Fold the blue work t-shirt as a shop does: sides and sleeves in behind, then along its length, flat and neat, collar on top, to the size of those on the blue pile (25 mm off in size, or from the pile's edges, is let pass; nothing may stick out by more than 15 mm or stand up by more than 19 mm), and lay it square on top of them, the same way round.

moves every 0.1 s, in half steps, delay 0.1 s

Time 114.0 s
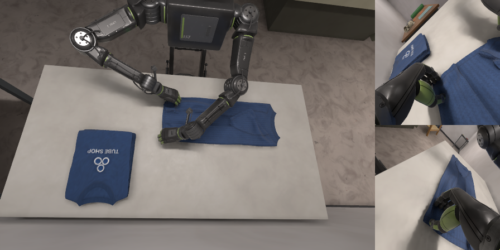C571 R499732360503600500600497498036t514520624i521570625m504571625r487571621l473572609e410655383 L497730305497600500600503498035t515479624i521429625m504430625r487430622l472428609e575677354

R508502503t501504500i500495500m500495500r500495500l500495500 L509502503t500496500i500505500m500505500r500506500l500505500
R508502503t501505500i500495500m500495500r500495500l500495500 L510502501t500496500i500505500m500505500l500505500
R508502503t501505500i500495500m500495500r500495500l500495500 L510504501t500496500i500506500m500505500r500506500l500505500
R508502503t500505500i500495500m500495500r500495500l500495500 L509504503t500496500i500506500m500505500r500506500l500505500
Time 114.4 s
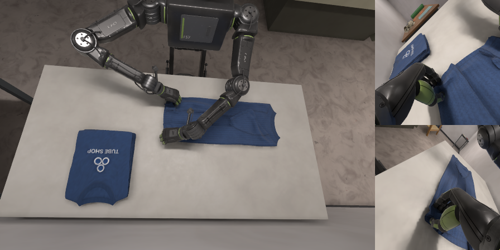C571 R500732360503600500600497498026t515524624i521564625m504565625r487565622l473566609e411655382 L498730305497600500600503498024t516474624i521435626m504436625r487437622l472434609e577677354

R508502503t500505500i500495500m500495500r500495500l500495500 L509502503t499496500i500506500m500505500r500506500l500505500
R506502502t500505500i500495500m500495500r500495500l500495500 L510504501t500496500i500506500m500505500r500506500l500505500
R506502502t501505500i500495500m500495500r500495500l500495500 L510504501t500495500i500507499m500505500r500506500l500505500
R508502503t501506500i500495500m500495500r500495500l500495500 L510504501t500495500i500507499m500505500r500506500l500505500
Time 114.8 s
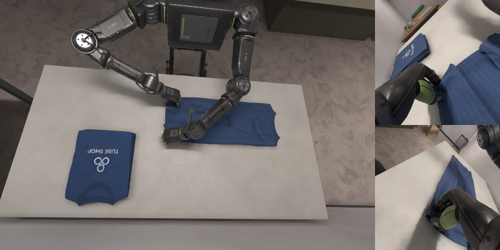C571 R501732360503600500600497498015t514528625i521558626m504559625r487559622l472560609e411655381 L499730305497600500600503498014t515470624i521441626m504441625r487445622l472440609e578677354

R508502501t501506500i500494500m500495500r501494500l500495500 L510504501t500495500i500507500m500505500r500506500l500505500
R508502501t500506500i500494500m500495500r501494500l500495500 L512504502t500494500i500506500m500506500r500506500l500505500
R506502502t500507500i500494500m500495500r500494500l500495500 Lt500493500i499508499m500506500l501505500
Rt500508500i500494499m500494500r500494500l500494500 Lt500492499i499509497m500507499l501505500
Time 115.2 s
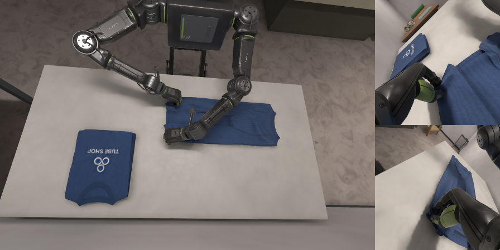C571 R502732360503600500600497498005t515532625i521552626m504553626r488552622l472553609e412655380 L500730305497600500600503498008t515468626i522445627m504445627r487452622l472447609e579677354

Rt500509499i500495498m500494499r500495500 Lt500496499i499505499m500505499l500504500
Rt501507498m500498499 Lt501486496i499509497m500505498l500503500
Rt501516495i499492497m501496498 Lt502477492i499513495m501506496
Rt502524492i498488496m501494497 Lt503471490i499516494m501508496
